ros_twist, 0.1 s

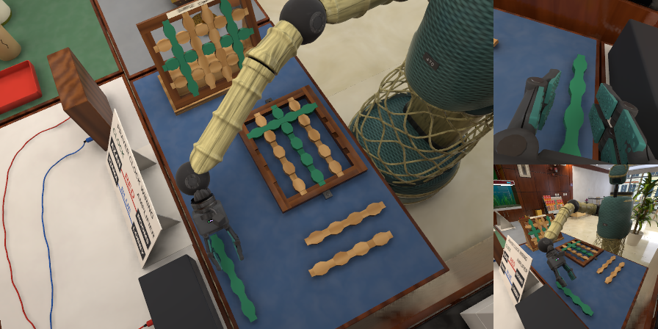R 1013 205 91, 6 81 -58, 100 -8 0, 50. Camera 978 395 1036, -13 -39 -91, -88 47 -7

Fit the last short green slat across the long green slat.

twist: {linear: {x: 0.033, y: 0.038, z: -0.023}, angular: {x: 0.02, y: 0.03, z: 0.17}}
gripper: {position: 0.050}
